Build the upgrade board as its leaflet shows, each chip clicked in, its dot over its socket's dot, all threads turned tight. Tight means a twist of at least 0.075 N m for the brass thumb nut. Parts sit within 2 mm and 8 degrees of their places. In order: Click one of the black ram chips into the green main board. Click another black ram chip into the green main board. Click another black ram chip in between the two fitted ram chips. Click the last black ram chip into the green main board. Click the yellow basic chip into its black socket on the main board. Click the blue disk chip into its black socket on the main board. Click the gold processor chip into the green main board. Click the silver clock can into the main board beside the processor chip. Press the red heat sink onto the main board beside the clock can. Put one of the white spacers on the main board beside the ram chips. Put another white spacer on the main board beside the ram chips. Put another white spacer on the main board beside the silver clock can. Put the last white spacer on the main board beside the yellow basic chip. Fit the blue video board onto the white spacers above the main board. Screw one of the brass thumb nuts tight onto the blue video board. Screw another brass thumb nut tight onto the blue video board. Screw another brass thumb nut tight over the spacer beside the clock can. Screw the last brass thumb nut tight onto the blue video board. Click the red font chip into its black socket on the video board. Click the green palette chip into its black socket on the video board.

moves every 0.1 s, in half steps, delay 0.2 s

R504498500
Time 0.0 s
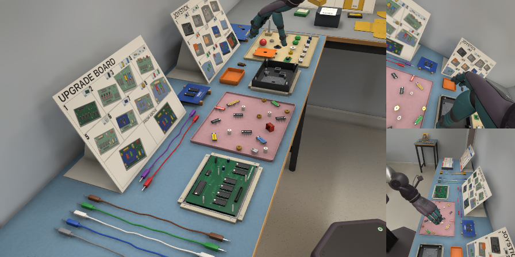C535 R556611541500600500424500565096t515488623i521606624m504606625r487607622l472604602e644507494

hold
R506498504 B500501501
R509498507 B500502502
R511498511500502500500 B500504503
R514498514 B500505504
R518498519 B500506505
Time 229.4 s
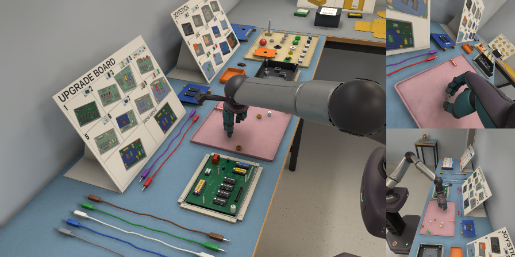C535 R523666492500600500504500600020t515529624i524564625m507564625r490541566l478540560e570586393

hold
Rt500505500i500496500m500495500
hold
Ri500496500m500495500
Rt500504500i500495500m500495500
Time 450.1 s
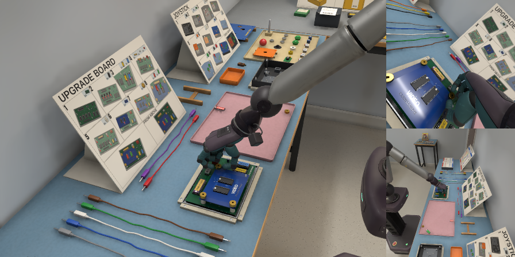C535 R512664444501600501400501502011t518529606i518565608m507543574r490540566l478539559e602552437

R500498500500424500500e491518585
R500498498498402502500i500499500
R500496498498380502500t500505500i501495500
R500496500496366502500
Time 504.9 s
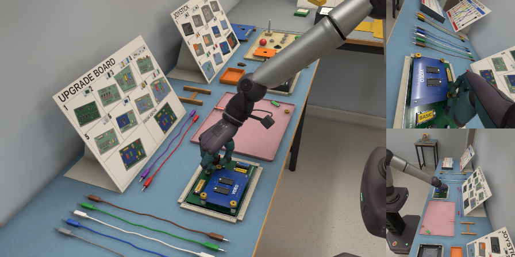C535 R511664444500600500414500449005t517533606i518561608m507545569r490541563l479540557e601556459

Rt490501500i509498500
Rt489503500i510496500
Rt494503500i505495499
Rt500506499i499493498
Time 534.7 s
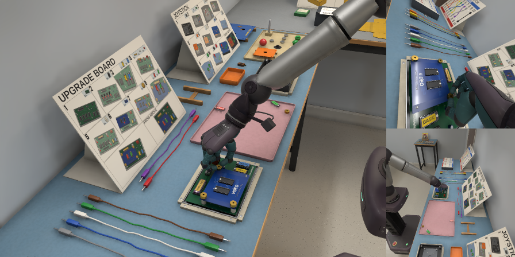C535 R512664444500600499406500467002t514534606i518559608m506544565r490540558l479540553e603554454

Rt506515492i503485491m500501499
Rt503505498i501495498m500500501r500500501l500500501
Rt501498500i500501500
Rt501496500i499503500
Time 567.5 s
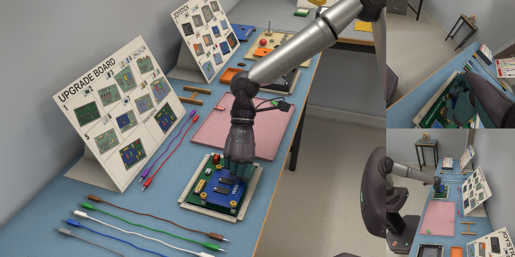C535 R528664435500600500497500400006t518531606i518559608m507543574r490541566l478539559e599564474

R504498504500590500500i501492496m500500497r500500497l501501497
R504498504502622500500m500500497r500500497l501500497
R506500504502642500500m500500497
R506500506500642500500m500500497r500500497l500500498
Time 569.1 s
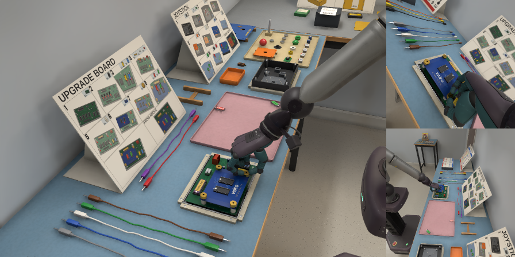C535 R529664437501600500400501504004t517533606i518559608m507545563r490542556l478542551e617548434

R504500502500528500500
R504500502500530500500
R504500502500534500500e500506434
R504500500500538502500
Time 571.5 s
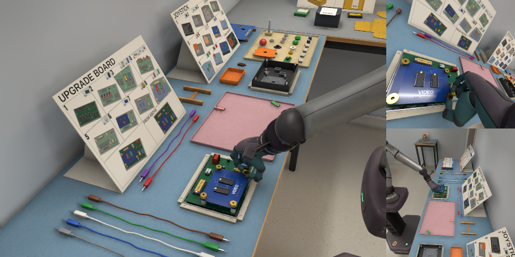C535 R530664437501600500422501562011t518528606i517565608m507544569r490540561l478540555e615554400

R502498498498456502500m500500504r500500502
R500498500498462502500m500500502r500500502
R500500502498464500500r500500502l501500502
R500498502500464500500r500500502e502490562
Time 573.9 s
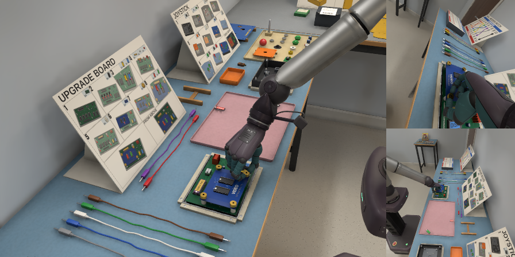C535 R529664436500600500450500413005t518532607i518560608m506544574r490540566l479539560e610557467

R502502502500392500500t499501499i500499499
R504502502500426498500t501505499i501497498m500500498r500500498l500500498
Rt501507498i501495496m500500497r500500497l500500497
Rl501500497
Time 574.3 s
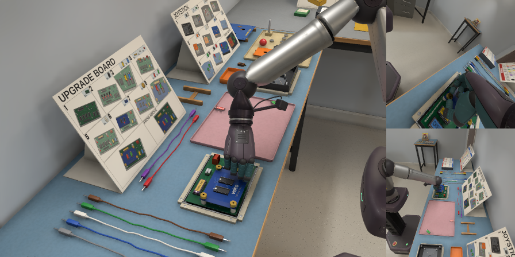C535 R529664435500600500502500400005t517532606i518559608m506544574r490540566l479539559e599567477

Ri501494497m500500497r500500497l501501497
Rt500504498m500500497r500500497
Rm500500497l500500498
R502500502500510500500m500500497r500500497l500500498
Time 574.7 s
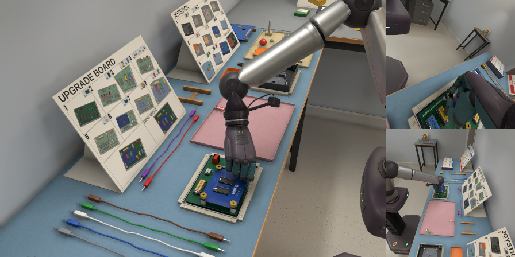C535 R529664435500600500509500400003t518534605i518559608m506544570r490540562l479540556e597568477

R502500502500532500500i501493496m500500497l500500498
R502500504500564502500
R502500504500598502500m500500497r500501498l500501498
R504500504502626502500
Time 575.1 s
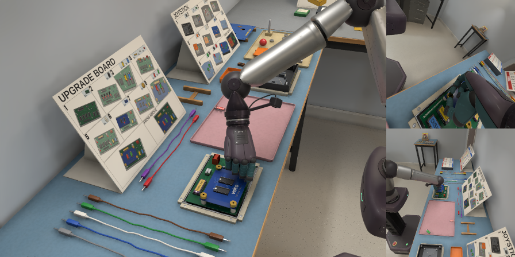C535 R529664436500600500496500400003t518534605i518559608m506544566r490540559l479540553e600566476

R504500504500640500500
R504500504500642500500m500501498r500501499l500501499
R506500504500630500500
R506500504502618500500
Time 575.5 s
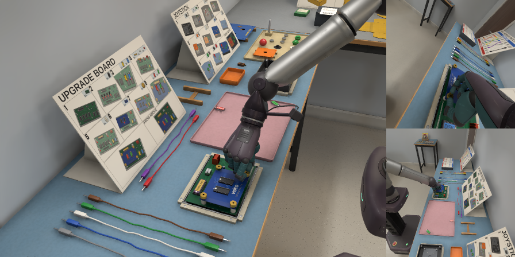C535 R529664436501600500425501434003t517534606i518559608m506544563r490541557l478541552e612555465

R506500504502598502500r499501499l500501499
R504500502500572502500
R504500502500550502500
R504500502500536502500
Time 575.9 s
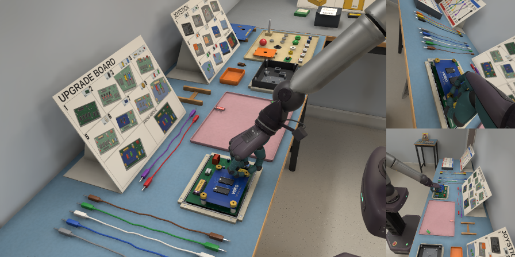C535 R529664436501600500402501480003t517534605i518559607m506545563r490542556l478542551e617549447

R504500500500530500500
R504500500500528500500
R504500500500528500500
R504500500500528500500
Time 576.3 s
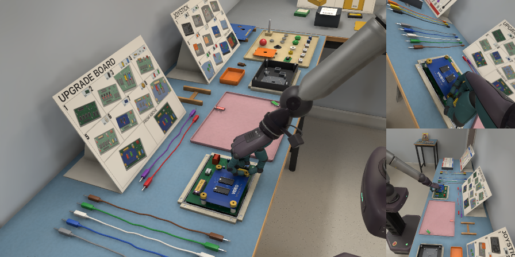C535 R529664437501600500400501497003t518534605i518559607m506545563r490542556l478542551e617548439

R504500500502528502500
R504500500502528500500e499500448
R502500500500528500500
R502500502500530500500
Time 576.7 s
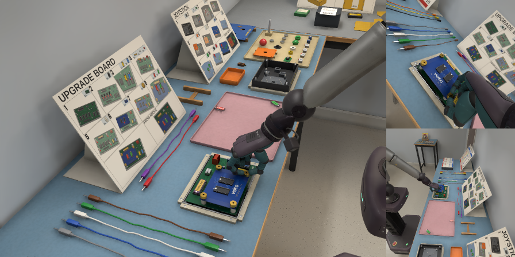C535 R529664436501600500401501512003t517534605i518559607m506545563r490542556l478542551e617548430

R504500502500532500500
R504500500502536502500
R502500500502536502500e500512428
R502500500502538500500
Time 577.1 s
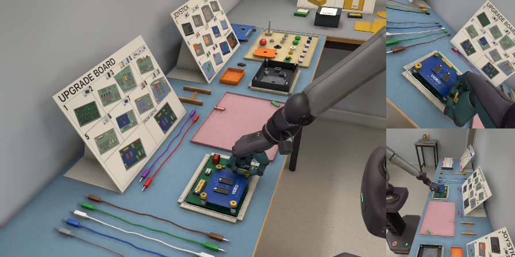C535 R530664436501600500404501527003t518534605i518559607m506545563r490542556l478542551e617548421

R502500502500538500500
R502500502500538500500
R502500502500540500500e496516442
R502500500502564500500
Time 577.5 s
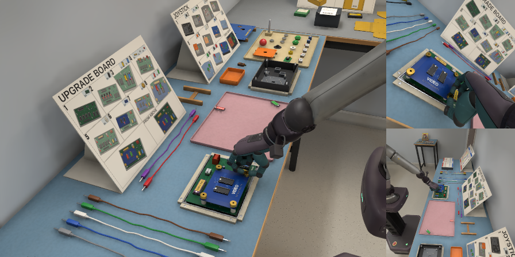C535 R530664436500600500413500549003t518534605i518559607m506545563r490542556l478542551e617550411

R504498500502598500500
R504498500502626502500
R502498498502640502500i501494497r500501500e444580373
R502500498500630502500t500501499i500498499
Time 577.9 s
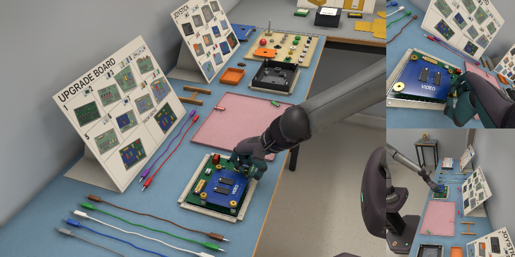C535 R530664436500600500450500586003t518534606i518559607m506545563r490542556l478542551e614557394

R502500498500608500500t500499500i500501500r500499500
R502500498500552500500t501497501i500503500r500499500
R502500500500494498500t500495500i499504500
R502500502500434498500
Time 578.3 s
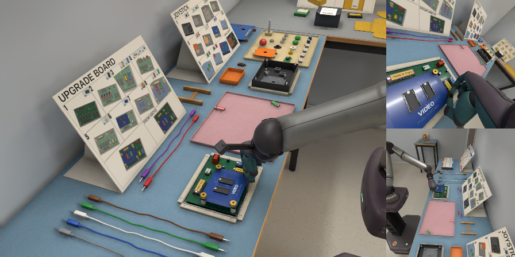C535 R530664436500600501499499600005t517532606i518560608m506545563r490542556l478542551e605567382

R502500504498394498500t500498500i500503500m500500502r500500501l500499501
R500500504498368500500i500502500m500499506r500498503l501497503
R500500502498360500500m500498507r500499506l500499504
R500500500500380502500m500499507l501498504
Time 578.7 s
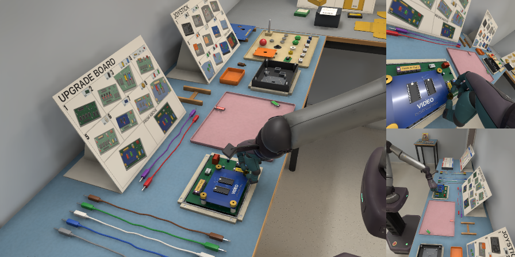C535 R530664437501600500455500589011t518529606i518564608m506545565r490541557l478541552e612559391

R502500498500414502500m500500506r500500503l501499505
R502498498500442502500r500500502l501499504
R500498500500458502500r500500502l500500504
R500498502500462500500m500500501r500500502l500500502
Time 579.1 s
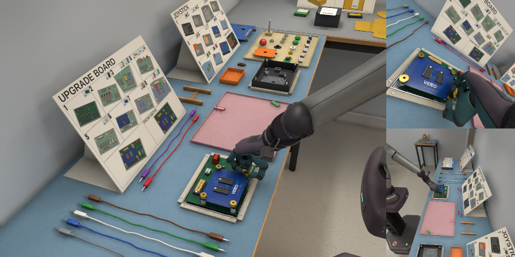C535 R530664436501600500414500551010t518529606i518565608m506543573r490540562l479539557e616551409

R502498502500464500500r500500502e502488558
R502498502498464500500r500500502
R500498502498464500500
R500498502498466500500
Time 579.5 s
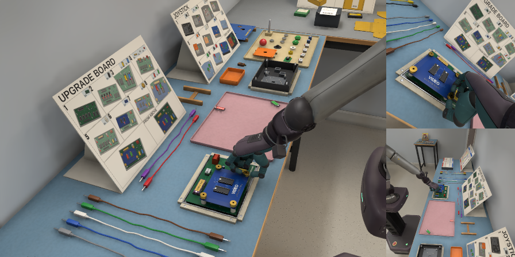C535 R530664436501600501405500532010t518529606i518565608m506543574r490540565l478539559e617549419

R500496502500470502500
R502498502500472502500
R502498500500472502500
R502498502500472500500e501500550
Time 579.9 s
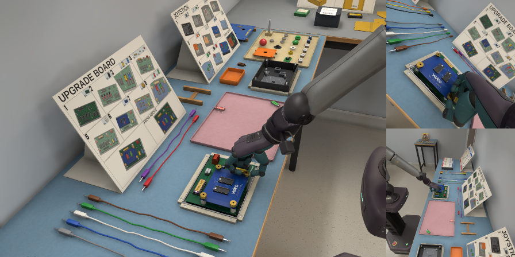C535 R529664436500600501401500513010t518529606i518565608m506543574r490540566l479539559e617548429

R502498500500472500500
R502498500500474500500
R500498500500474500500
R500498500498474500500
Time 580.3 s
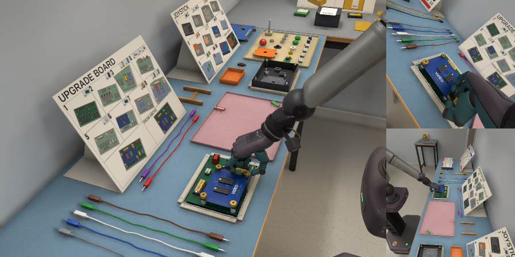C535 R530664436501600501400501499010t518529606i518565608m506543574r490540566l479539559e617548437

R500498500498472500500e499506548
R500498500498470500500
R500498500500454500500
R500498500500432500500e491522589
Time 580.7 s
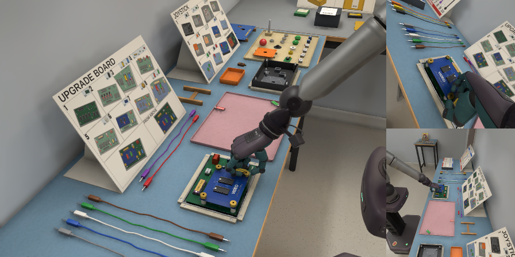C535 R529664436501600500402501482010t518529606i518565608m506543574r490540566l479539559e617549445

R500498500498412502500t500505500i500495500
R500496500498390502500
R500496498498372502500i501495500
R500496500498360500500t500499500i501495500
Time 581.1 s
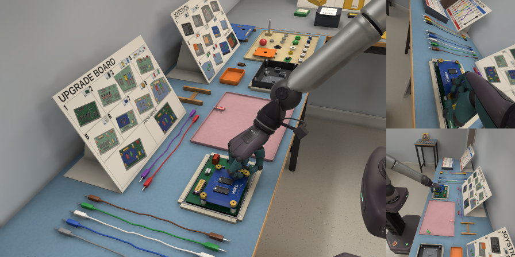C535 R529664436501600501422501437005t518532607i518561608m506543574r490540566l479539559e615553460

R500500500500358500500t500497500i501495500e415574591
R500502500500372500500i500497500
R502502502500398498500t500502499i500498498
R504502502500454498500t500506498i501496497m500500497r500500497l500501498
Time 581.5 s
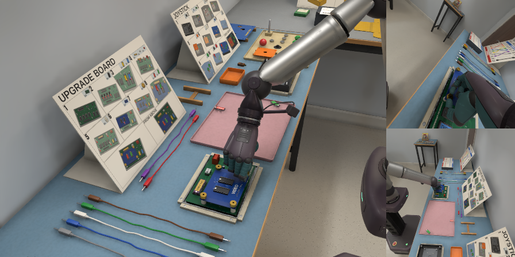C535 R529664435499600500479500402006t518530607i519558609m506543574r490540566l479539559e604564476

R504500504500512498500t500508497i501494496l501500497
R504500504500572500500m500500497r500500497l501501497
R504500504500612500500t500506497i501492496m500500497r500500497l501501498
R504500504500636500500m500500497r500500497l501501498
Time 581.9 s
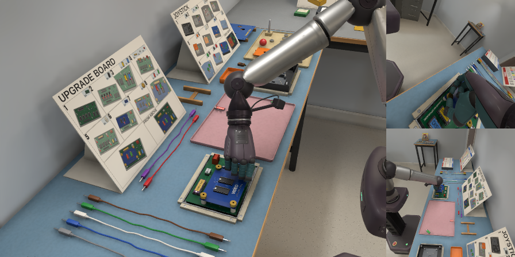C535 R529664436500600500488500401003t517533606i518559608m506543571r490540563l479539557e602565478

R504500504500644500500m500500497l500500498
R506500504500636500500t501506497m500500497r500500497l500500498
R506502504502624500500
R506502504502610500500m500500497r500501497l500501498
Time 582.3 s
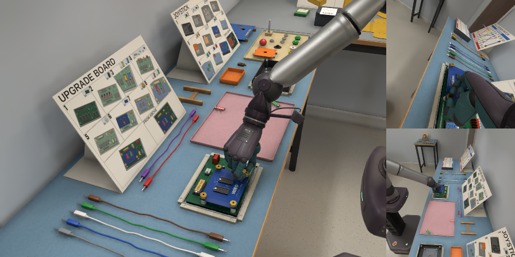C535 R529664436501600500419501441003t517533606i518559608m506544567r490540559l479540554e613555464

R506500504502584502500
R506500502500560502500
R506500502500542502500m500501498r500501499l500501498
R506500502500534502500
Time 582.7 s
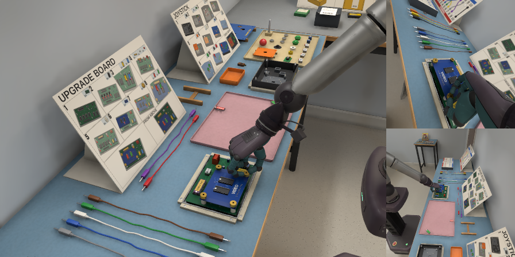C535 R529664437501600500402501482003t518533606i518559608m506544565r490541557l478541552e616549447

R506500502500530502500
R506500500500530502500m500501499r499501499
R504500500500530500500
R506500500500530500500e501500446
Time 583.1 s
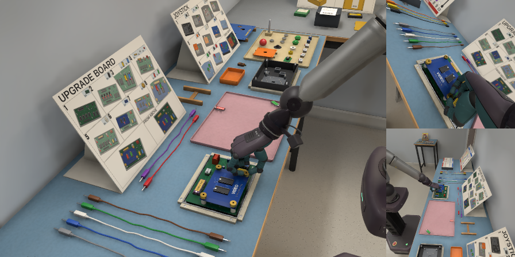C535 R529664437500600500400500499004t518533606i518559608m506545563r490542556l478542551e617548438

R504500500500530500500
R504500500500528502500
R504500500500530502500
R504500500500532502500e500506438
